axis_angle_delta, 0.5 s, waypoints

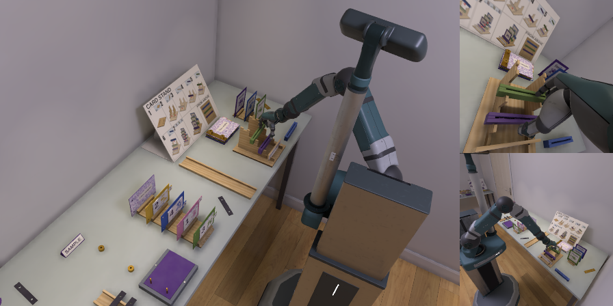R 364 520 120, 1 2 -100, 53 85 3, 49, tips 16 3 125, 16 90 126, 7 44 75. Base. Camera -969 124 1279, 66 28 -69, 45 -89 7

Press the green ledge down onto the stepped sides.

position: 0.0 0.0 3.1; rotation: -0.86 0.50 0.07 1.7; gripper: 4.9; thumb: 0.0 0.0 0.0; index: 0.0 0.0 0.0; middle: 0.0 0.0 0.0
base: 0.0 0.0 0.0
